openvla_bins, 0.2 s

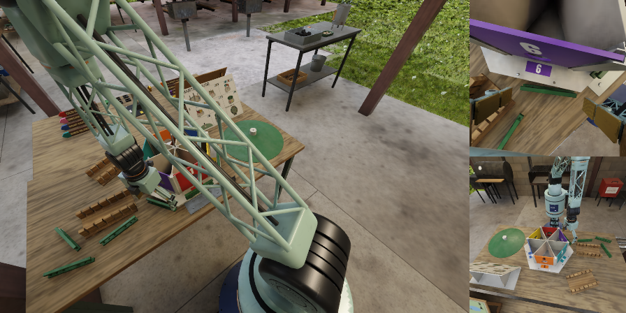R -371 218 865, 0 67 75, 95 23 -20, 176. Base. Camera 848, 0 -67 -74

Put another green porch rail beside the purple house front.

128 135 135 127 129 129 255 128 128 128
